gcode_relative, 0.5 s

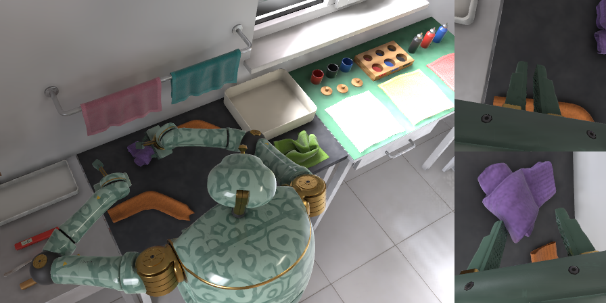R 630 51 68, 51 20 -84, 84 8 53, 59. L 528 242 98, 57 -2 -82, -1 -100 1, 9. Base. Camera -289 329 1451, 46 -32 -83, -49 -87 6

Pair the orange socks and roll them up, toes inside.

T1 G91 G1 X-8.0 Y-3.0 Z12.6 A0.0 B0.0 C0.0 S62.4
T2 G91 G1 X0.0 Y0.0 Z0.0 A0.0 B0.0 C0.0 S9.7
